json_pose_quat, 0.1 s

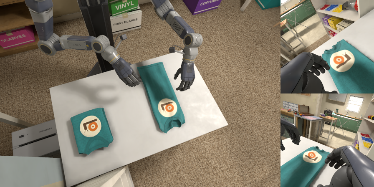R 403 96 156, 19 49 -85, 95 13 29, 53, tips 15 13 124, 21 81 125, 4 81 126, -13 82 121, -28 83 109. L 490 308 112, 2 -22 -97, -98 17 -5, 53, tips 15 -13 125, 21 -81 126, 4 -81 126, -13 -81 122, -27 -84 109. Base. Camera 787 -48 922, -34 16 -92, 33 94 4
{"right": {"position": [0.403, 0.096, 0.156], "rotation": [0.083, -0.608, -0.746, -0.259], "gripper": 0.053, "thumb": [0.015, 0.013, 0.124], "index": [0.021, 0.081, 0.125], "middle": [0.004, 0.081, 0.126], "ring": [-0.013, 0.082, 0.121], "little": [-0.028, 0.083, 0.109]}, "left": {"position": [0.490, 0.308, 0.112], "rotation": [0.066, 0.639, -0.761, 0.091], "gripper": 0.053, "thumb": [0.015, -0.013, 0.125], "index": [0.021, -0.081, 0.126], "middle": [0.004, -0.081, 0.126], "ring": [-0.013, -0.081, 0.122], "little": [-0.027, -0.084, 0.109]}, "base": [0.000, 0.000, 0.000]}

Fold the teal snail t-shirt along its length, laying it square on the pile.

{"right": {"position": [0.407, 0.093, 0.148], "rotation": [0.079, -0.610, -0.748, -0.248], "gripper": 0.054, "middle": [0.004, 0.080, 0.126]}, "left": {"index": [0.021, -0.080, 0.126], "little": [-0.027, -0.084, 0.110]}}
